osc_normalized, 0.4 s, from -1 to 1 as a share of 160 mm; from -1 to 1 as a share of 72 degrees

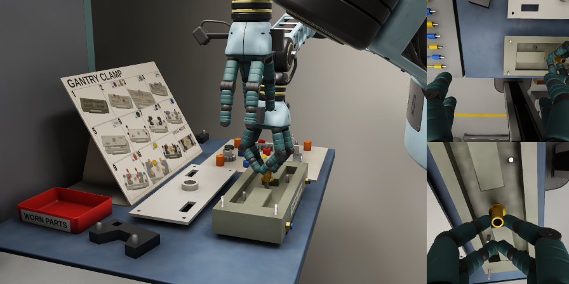R 379 19 92, 2 10 -99, -98 19 0, 10, tips 19 -14 130, 19 13 130, -19 6 128, -19 -6 128. L 370 180 238, 0 0 -100, 0 -100 0, 112, tips 19 66 131, 19 -66 131, -19 -66 131, -19 66 131. Base. Camera 200 834 370, 32 -91 -26, -94 -33 0

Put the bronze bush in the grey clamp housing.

[0.001, 0.000, -0.056, 0.000, 0.000, 0.000, 1.00, 0.000, 0.000, 0.000, 0.000, 0.000, 0.000, 0.000, 0.000, 0.000, 0.000, 0.000, 0.000, 0.000, 0.000, 0.000, 0.000, 0.000, 0.000, -1.00, 0.000, 0.000, 0.000, 0.000, 0.000, 0.000, 0.000, 0.000, 0.000, 0.000, 0.000, 0.000, 0.000, 0.000, 0.000]
